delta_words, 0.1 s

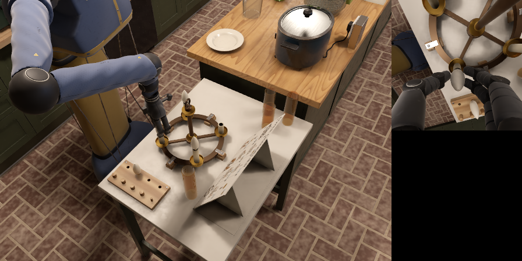R -232 1127 967, 1 100 -1, 53 -1 -85, 26, tips 0 -25 177, 15 24 178, -15 24 179. Base. Camera 1255, -5 77 64, 100 7 0

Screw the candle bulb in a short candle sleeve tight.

R right 0 cw 10 close 9t500504500i500495500m500496500 B500500500
